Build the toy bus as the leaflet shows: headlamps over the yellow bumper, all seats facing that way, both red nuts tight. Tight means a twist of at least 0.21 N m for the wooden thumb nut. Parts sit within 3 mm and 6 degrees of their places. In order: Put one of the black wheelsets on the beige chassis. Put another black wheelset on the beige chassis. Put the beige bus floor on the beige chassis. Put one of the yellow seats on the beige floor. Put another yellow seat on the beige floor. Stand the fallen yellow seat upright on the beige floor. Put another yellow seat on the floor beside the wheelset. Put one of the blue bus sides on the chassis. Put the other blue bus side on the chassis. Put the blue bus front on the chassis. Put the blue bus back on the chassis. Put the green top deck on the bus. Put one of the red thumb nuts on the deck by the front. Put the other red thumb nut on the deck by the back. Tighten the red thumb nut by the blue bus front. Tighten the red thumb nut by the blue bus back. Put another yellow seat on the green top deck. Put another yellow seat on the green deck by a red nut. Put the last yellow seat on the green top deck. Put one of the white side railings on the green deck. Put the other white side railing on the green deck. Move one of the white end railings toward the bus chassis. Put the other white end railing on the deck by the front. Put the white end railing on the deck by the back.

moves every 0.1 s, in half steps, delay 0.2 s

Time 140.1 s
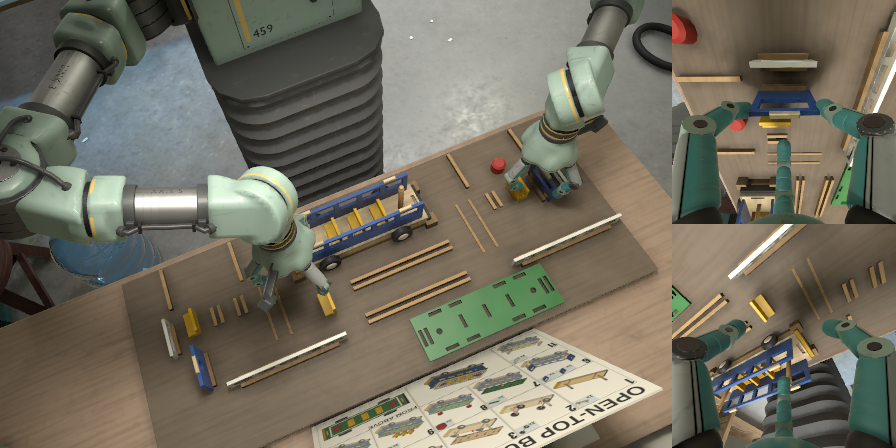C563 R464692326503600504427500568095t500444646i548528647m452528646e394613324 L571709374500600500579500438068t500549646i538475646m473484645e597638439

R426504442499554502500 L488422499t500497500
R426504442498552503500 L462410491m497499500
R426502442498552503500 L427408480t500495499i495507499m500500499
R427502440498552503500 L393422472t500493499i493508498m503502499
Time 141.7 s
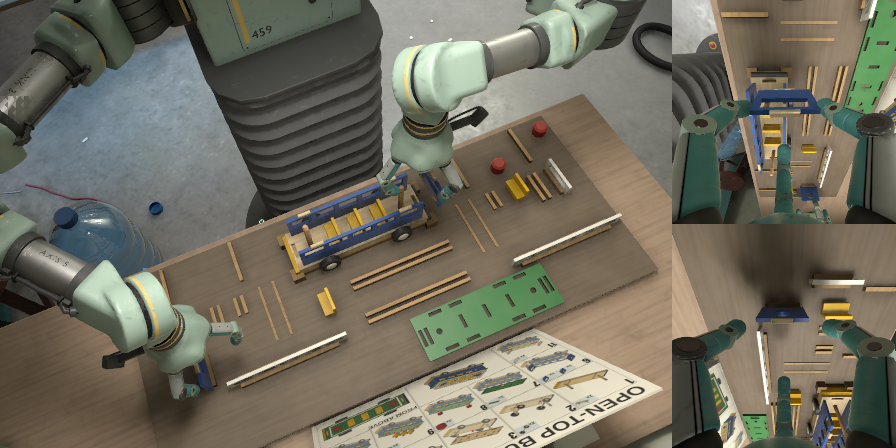C563 R426698294501600501514499599095t500444646i548528647m452528646e369619331 L512679358499600500579501439074t500549647i539476647m466480646e574627392

L357466464t500494499i494509499m500499500
L358466465t500495500i496507500m497498501
L358468465500500503500t500496500i497506500m496498501
L357476464m496498501
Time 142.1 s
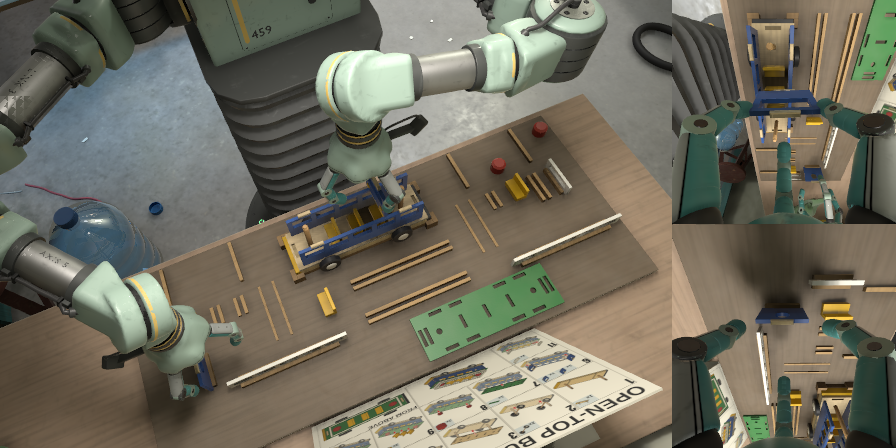C563 R426698294501600501514499599095t500444646i548528647m452528646e369619331 L490674352498600499579501439070t500549646i539476647m470483645e556624377

L358492465499500504500t500496500i497505499
L371528468t500495500i495507499m500500499
L392566474t500493499i492508498m503502499
L426600482t500491499i491509498m505503499
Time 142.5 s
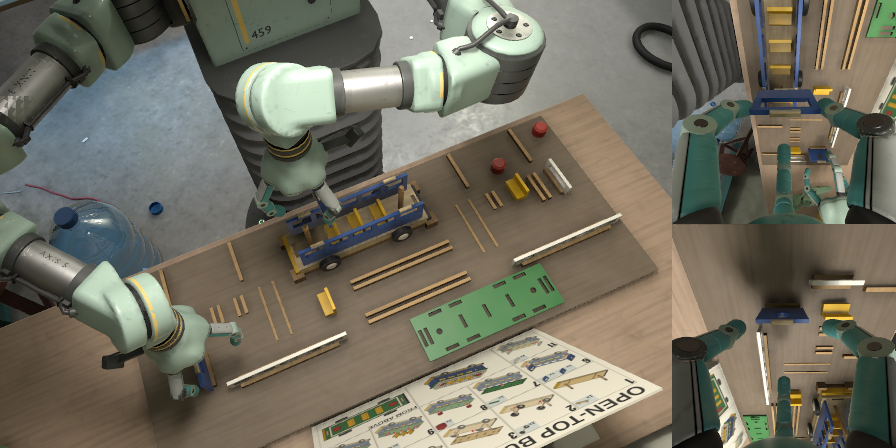C563 R426698294501600501514499599095t500444646i548528647m452528646e369619331 L467670346497600500579502439074t500550647i540476647m466480646e535621368

L457616490
L481612498t500493500i493509499m501501500
L493596502t500494499i495508499m498499500
L498570503t500495500i496507500m496498501
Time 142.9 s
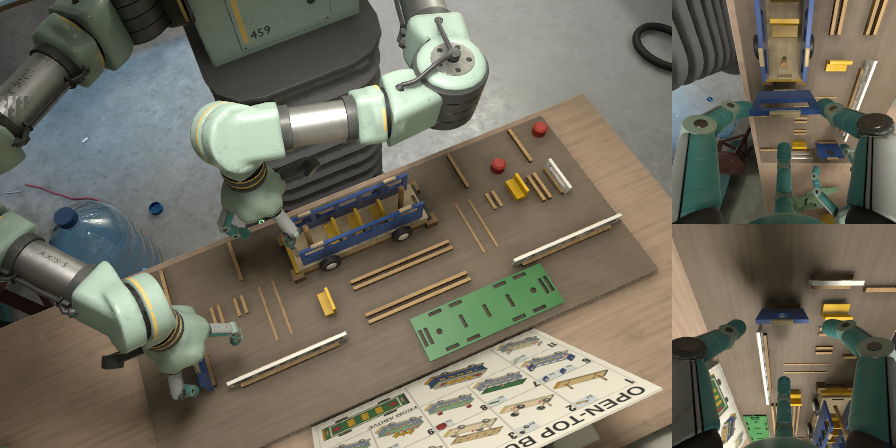C563 R426698294501600501514499599095t500444646i548528647m452528646e369619331 L452685341496600500579503439070t500549647i539475646m470483645e521633365

L500546503t500496500i497506500m496497501
L500524503i497505500m496498501
Li497506499m498499500
L502502504t500494499i493508498m502501499
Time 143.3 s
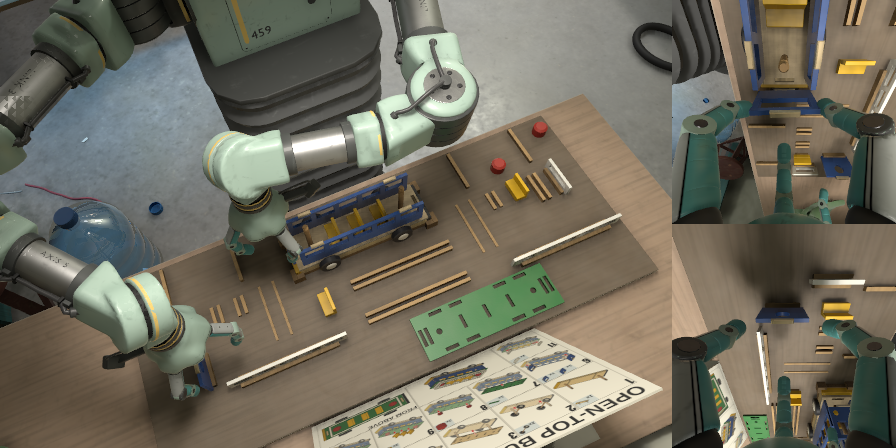C563 R427698294501600501514499599095t500444646i548528647m452528646e369619331 L452696341496600499579503439073t500549647i539475647m467481646e520639365

Lt500492499i491509498m505503499
Lt500491499i490510498m506503499
Li492510498m503502499
Lt500493499i494509499m499500500
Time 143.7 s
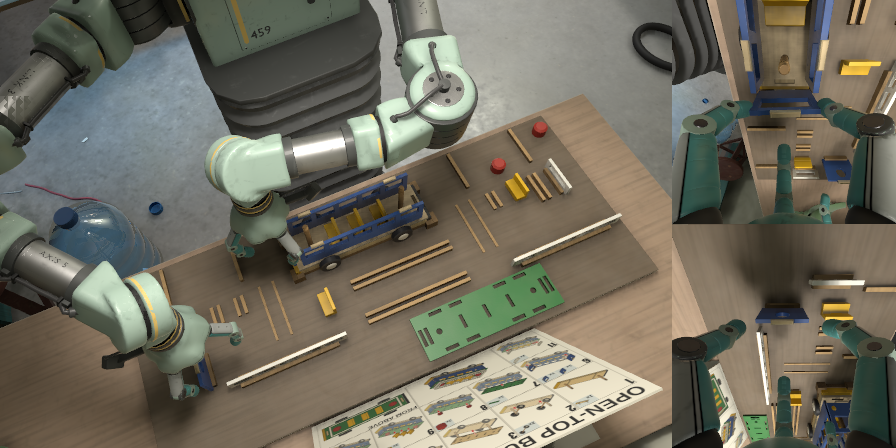C563 R426698294501600501514499599095t500444646i548528647m452528646e369619331 L452698342496600499579502439072t500549647i539476646m468482646e521640365

Lt500495500i496508500m497498501
R503496502 L503498502i497506500m496497501
R505496504 L505498504t500496500i497505500m496497501
Li497505499
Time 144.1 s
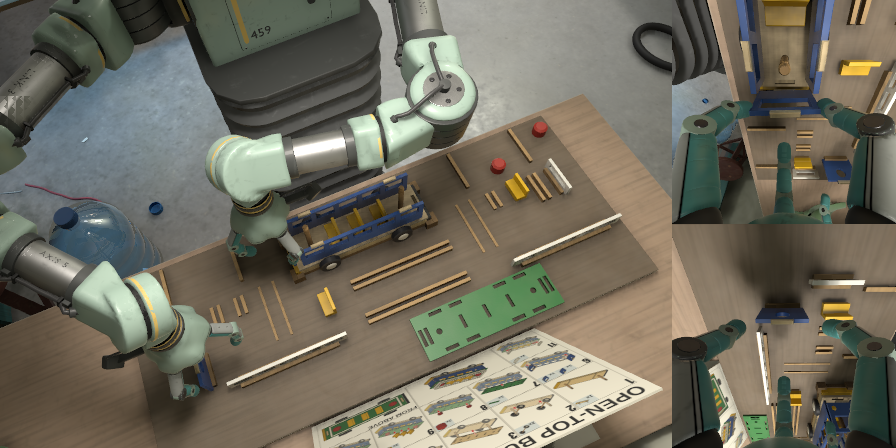C563 R426698294501600501514499599095t500444646i548528647m452528646e369619331 L452698342496600499579502439073t500549647i540476647m468481646e521640365

Lt500495500i495507499m500501500
Lt500493499i492509498m504502499
Lt500491499i490510498m505503499
Lt500492499i491509498
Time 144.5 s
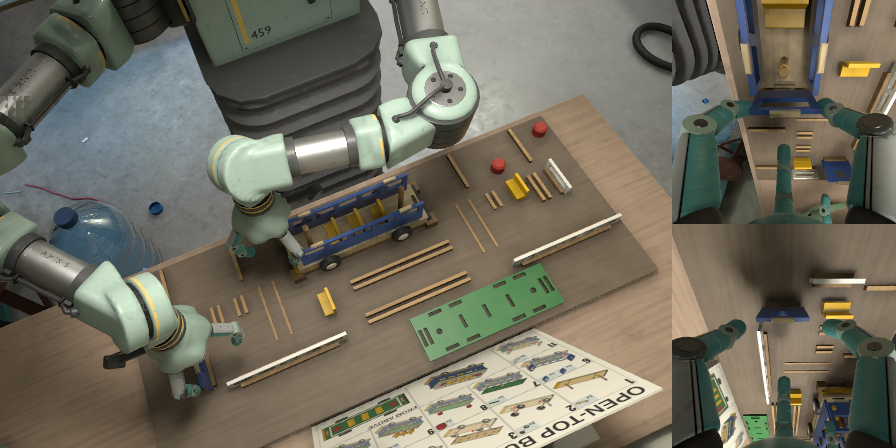C563 R427698294501600501514499599095t500444646i548528647m452528646e369619331 L452698342496600499579503439074t500549647i540476647m466480646e521640366

Lt500493500i493509499m501500500
L504498505t500495499i496507499m497498500
L510500507497502500500t500496500i497506500m496498501
L513504510t500497500m495498501
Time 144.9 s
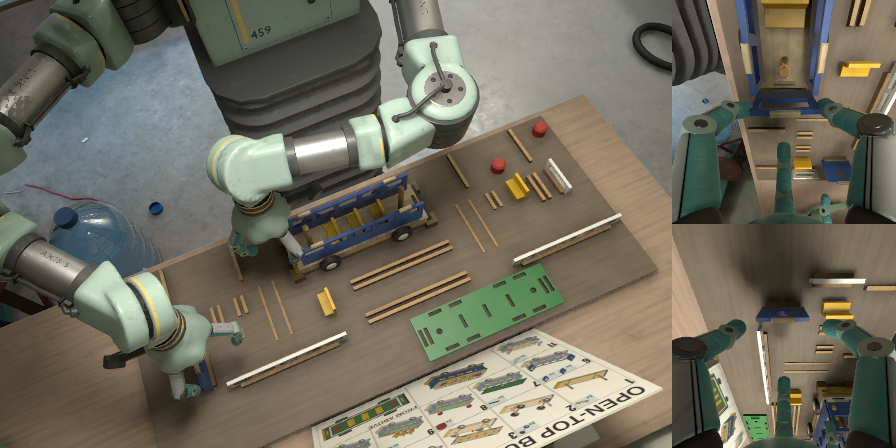C563 R427698294501600501514499599095t500444646i548528647m452528646e369619331 L452698342496600499579502439071t500549647i539475647m470482645e521640366

L514506511i497505500
L510506510497502500500t500494500i494507499m501500500
L507506508t500491499i491509498m505503499
L504506505t500490498i489511497m507504498
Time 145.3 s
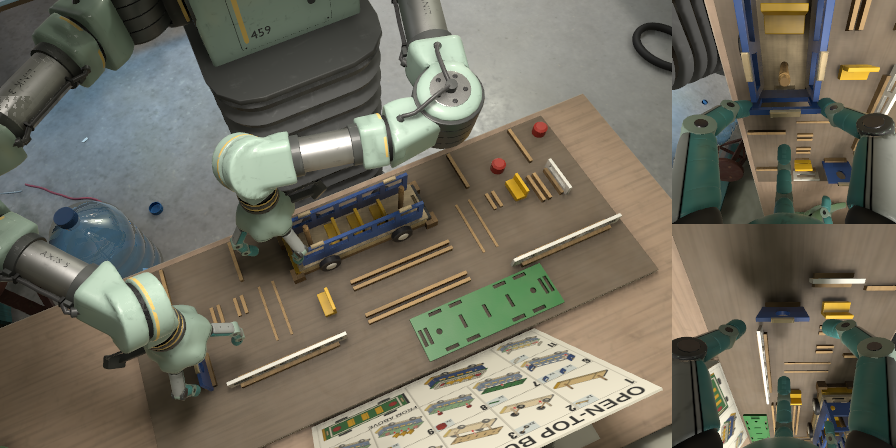C563 R427698294501600501514499599095t500444646i548528647m452528646e369619331 L454699343496600498579502438075t500550647i540476647m465480646e523641366

L502508504t500491499i491510498m505503499
L502508504t500493500i494509499m500499500
L502510504t500495500i496508499m496498501
L503508502t500496500i497507500m495497501
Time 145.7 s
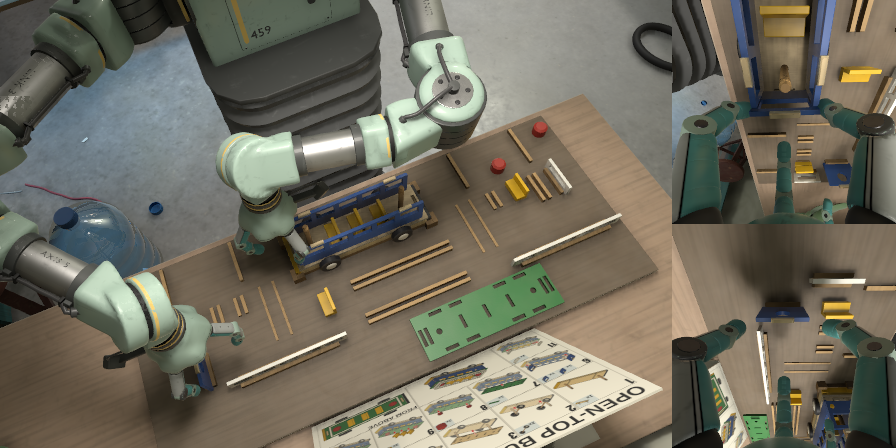C563 R427698294501600501514499599095t500444646i548528647m452528646e369619331 L454700343496600497578502438069t500549646i538475647m471483645e524642366

Li498506500m495498501
Lt500497500i498505500m497498501
Lt500496499i496506499m499499500
Lt500494499i494508498m502501499
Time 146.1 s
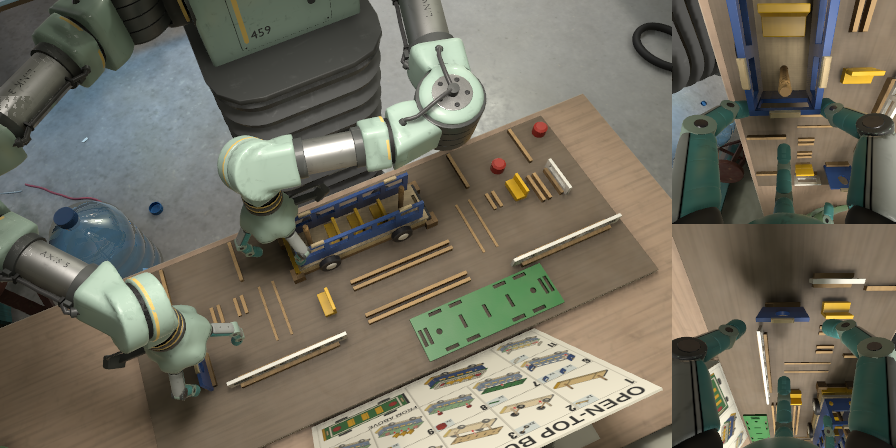C563 R427698294501600501514499599095t500444646i548528647m452528646e369619331 L454702343496600497578501438074t500549647i539475647m466480646e524643366

Lt500493499i493509498m504502499
L500498503
R502504504 Lt500496500i496505500m501500500
R503518502499500502500 Lt500499500i500501500m498499500
R503536502 Lt500502500i501499500m496498500
R504548501 Lt500503500i503499500m495497500
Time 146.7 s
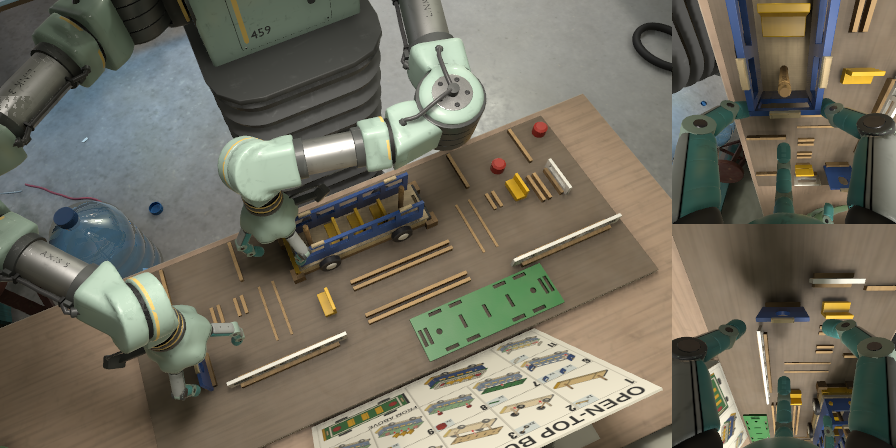C563 R427698294501600501514499599095t500444646i548528647m452528646e369619331 L455702343496600497578502438072t500549646i539475646m469482646e524643366

R503550502 Lt500504500i503498500m495497500
R503542502 Lt500507500i507497500m490494501
R500528503 Li508497500m487493501
Lt500503500
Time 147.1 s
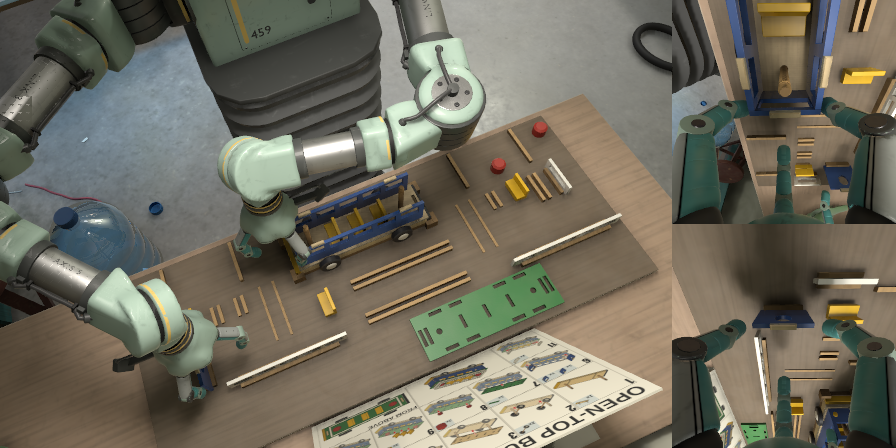C563 R427705294500600500514500599095t500444646i548528647m452528646e371623330 L454702343496600497578501438079t500552647i541474647m464479646e524643366

hold
Lm497498500
Li501500500
hold
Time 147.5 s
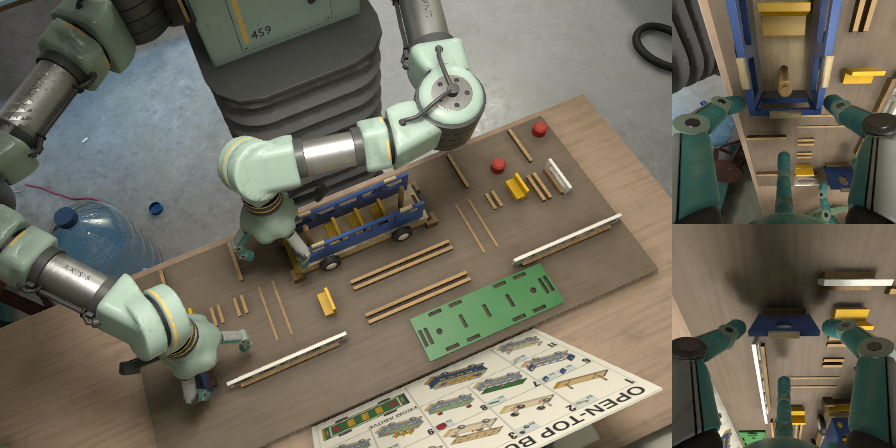C563 R427709294500600500514500599095t500444646i548528647m452528646e371625329 L454702343496600497578501438098t500557647i549471647m451472647e524643366

hold
Rt500505500i494496500m505497500 L502480504t500499500i500501500
Ri491495500 L503460502500502500500
Rt500505500i496498500 L514430498500510500500
Rt500505500i496498500m505497500 L529414492501520498500
Rt500499500i500499500m501500500 L545424484500534497500
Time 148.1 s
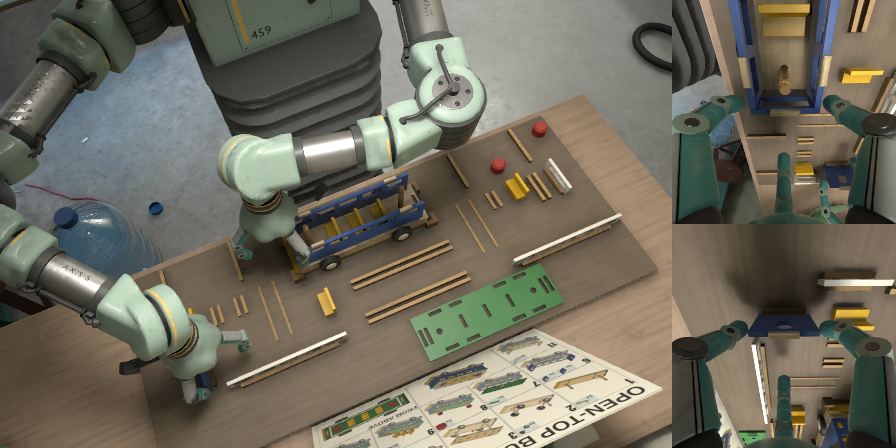C563 R427709294500600500514500599087t500448647i544525647m455526646e371625329 L455700343496600497578501438098t500557647i549472647m451472647e524641366

Rt500503500i494496499m505497500 L557448481500542497500
R502498504t500508499i488492498m510494499 L565476477500548497500
Rt500512499i485491497m514492498 L568496476501552498500e546490512
L569508475498552499500e548494513
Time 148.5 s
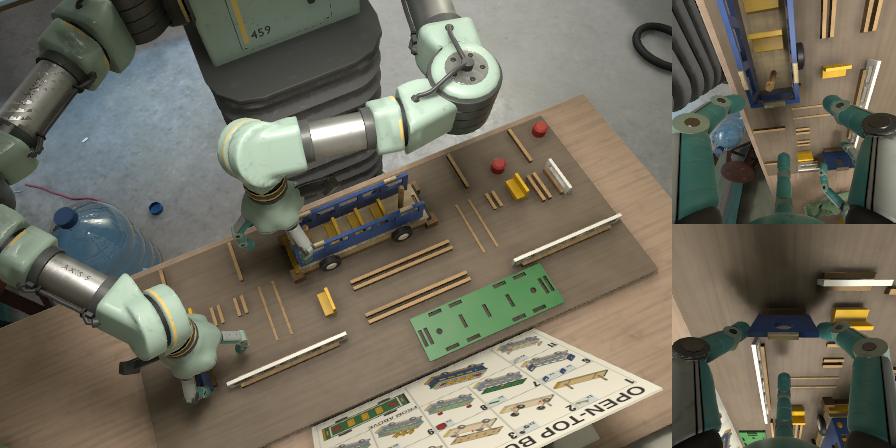C563 R427709294500600500514500599082t500449647i542524647m458524646e371625329 L460689341497600498568501427097t500557647i549472647m451471647e528632366

Rt500514498i485489497m509495498 L568514476498552499500e546502515
Rt500510499i489490498m501499500 L568516476498552499500e540496513
R499494504t500508499i492491499m497502501 L568516476498552499500
R499486504t500506500i495491500m493504502 L569518475500552497500
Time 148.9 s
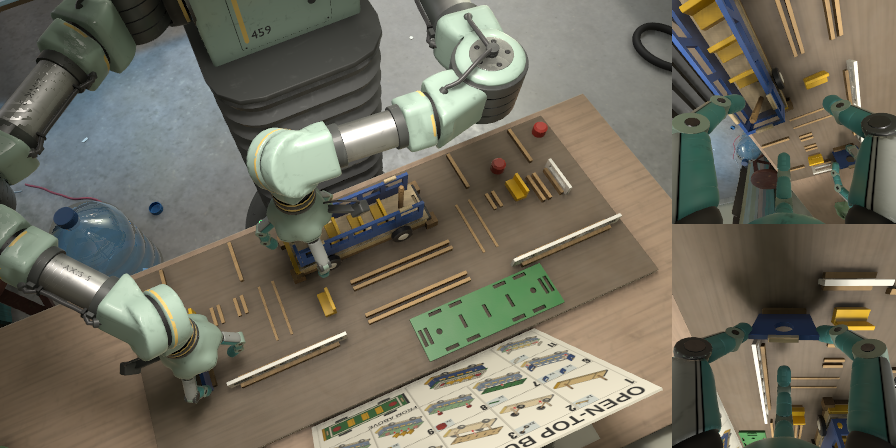C563 R428709294500600500513500599068t500452646i539525646m473516644e371625329 L472690336497600498543500410097t500557647i549472647m451471647e537630369

R502472504t500504500i496492500m493504502 L569518475498552499500
R505446506i496493500m494503501 L569516475498552499500
R513426512t500503499i497494499m496502500 L569516475498552499500
R539420532t500504500 L571518476497552498500
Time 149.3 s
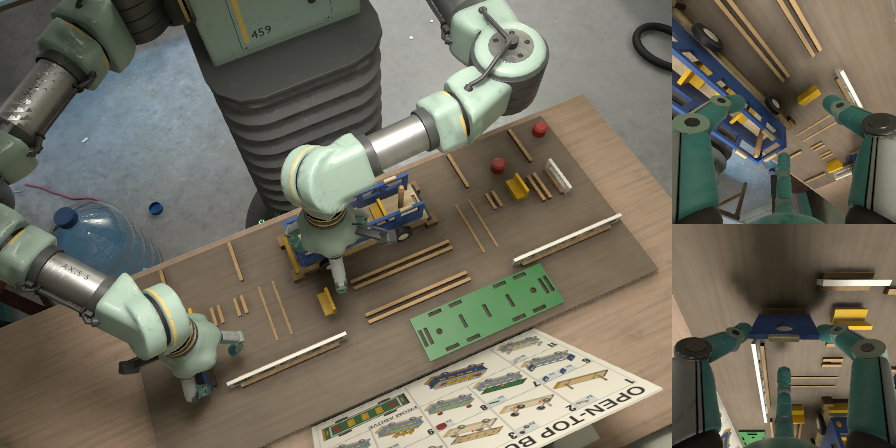C563 R427708294500600500514500599073t500452647i540525647m467519646e371624330 L481693332497600499519500402097t500557647i549472647m451471647e542629370

R569424557t500506500i493492499m502499500 L569518475497554498500
R595436577500500500500t500510499i489490498m506497499 L571518476497552498500
R609446588t500512498i486488497m509495498 L569516475498552499500
R613454593501500498500i488489497m506496498 L571518476498552499500
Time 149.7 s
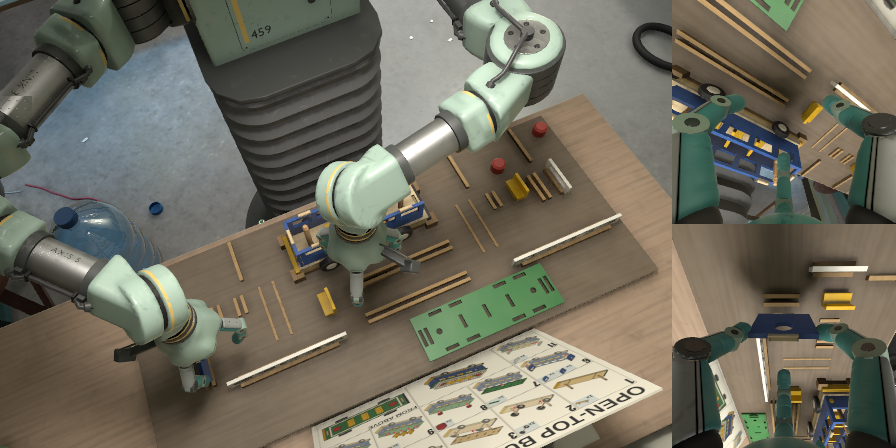C563 R432697297500600500514500599076t500451647i540525647m464521646e372619330 L492696327498600499491499400097t500557647i549472647m451471647e547628373

R614458594t500508499i492489498m501500500e581474479 L568518476497552500500
R614460594t500506499i496490499m496502501 L568518476497552500500
R614460594501500498500t500505500i497491500m494504502 L568516476497552500500
R615460597t500504500i498493500m494503501 L568516476497554500500
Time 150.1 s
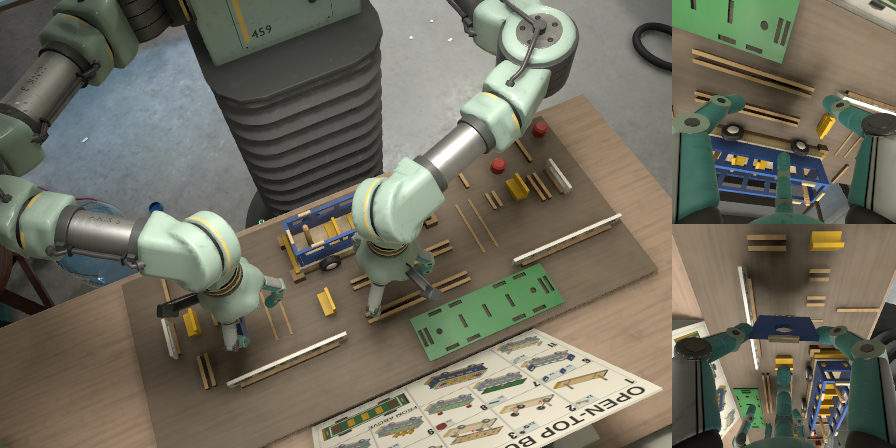C563 R449690311501600500514500599068t500452646i538526647m471516644e382615327 L502699323498600499463498407097t500557647i549472647m451471647e551628375

R614460594501500498500t500504500m495503501 L569516475497554500500
R614460594t500504500i497495499 L569518475497552500500
R614462594501500498500t500506500i494492499m501499500 L569518475498552499500
R613462596501500498500t500509499i490490498m506497499 L569518475498552499500
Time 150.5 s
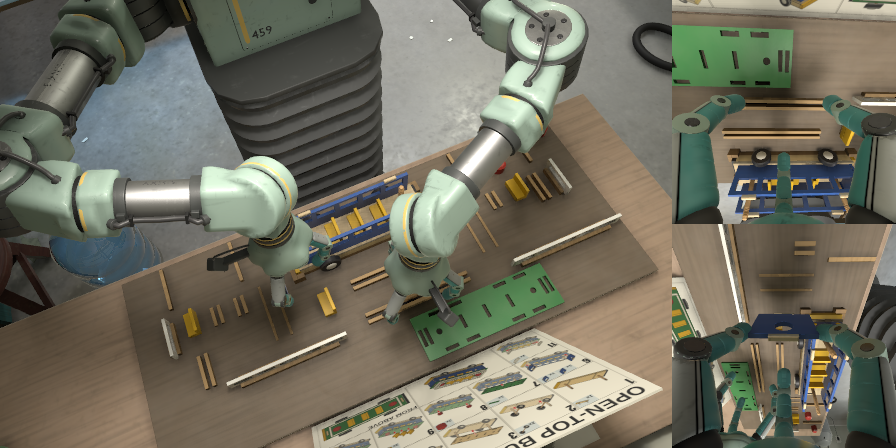C563 R467684325501600500514500599075t500451647i540525647m465520646e397611324 L513702319497600498438497421097t500557647i549472647m451471647e555628377

R614462594t500511498i488489497m508495498 L568516476497552500500
R614460594502500497500i489489498m505497499 L562516477497548500500
R614460594t500508499i493490498m500500499 L556514479497544500500
R614460594t500506500i496490499m496502501 L544510485497534500500
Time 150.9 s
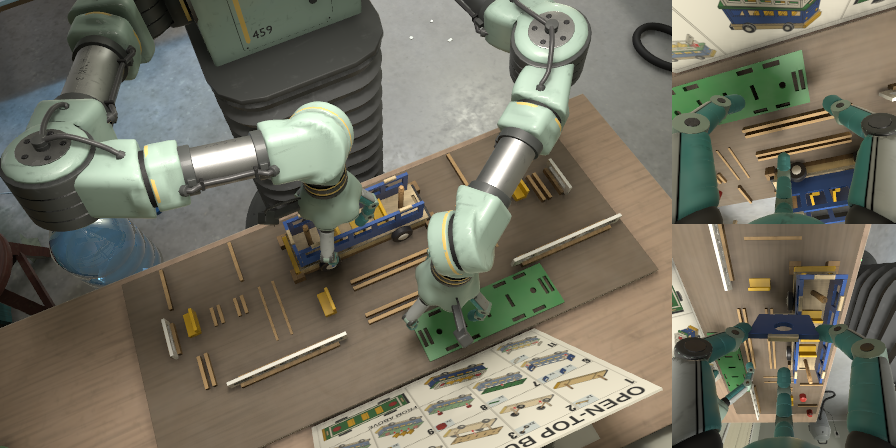C563 R487677341502600501514499599070t500452646i539525647m470517645e421608325 L525705314496600498417496444097t500557647i549472647m451471647e556630378

R613464596t500504500i497492499m495503501 L530504490498524499500
R613474596500500497500t500504500i497493500m495503501
R612490594t500504500i497495500m496503501
R602528584t500505499i496493499m499501500 L499498502
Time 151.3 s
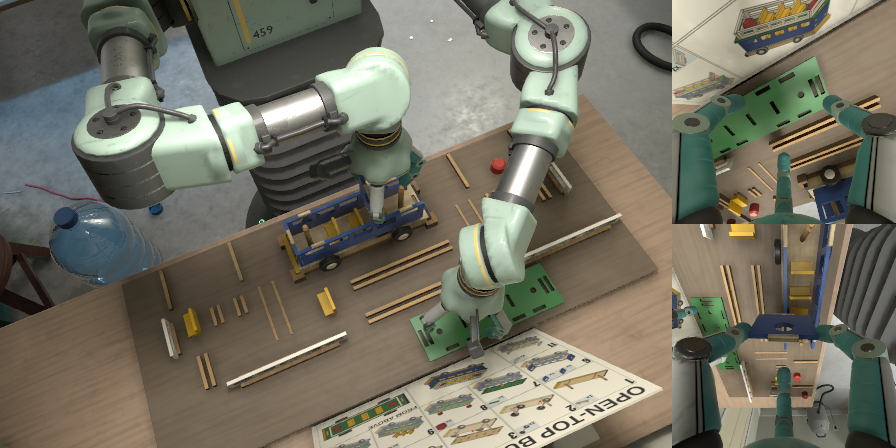C563 R503672353502600502514498599073t500451647i540525647m467519646e436605329 L532707311496600498409495460097t500557647i549472647m451471647e556631378

R586564572t500508499i491491498m503498499
R560598550501500498500t500510499i488489498m507496499
R534614531m506496499
R514610515t500509499i491490499m502498500
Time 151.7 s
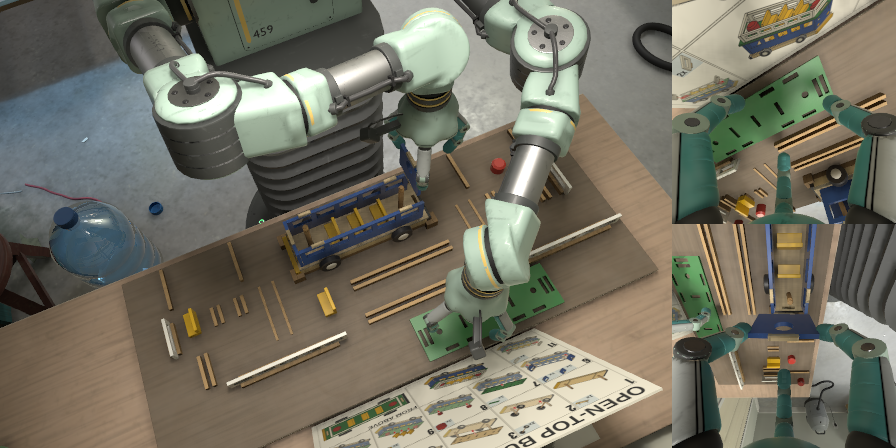C563 R520675367503600501514498599075t500451647i540525647m465520646e455608337 L532707311496600498408496462097t500557647i549472647m451471647e556631377

R502596507t500507499i495490499m498501500
R498570503t500506499i497492499m495503500
R496546502t500505500i498493500m495503501 L498496503
R496524502t500504500i498494500m495503501
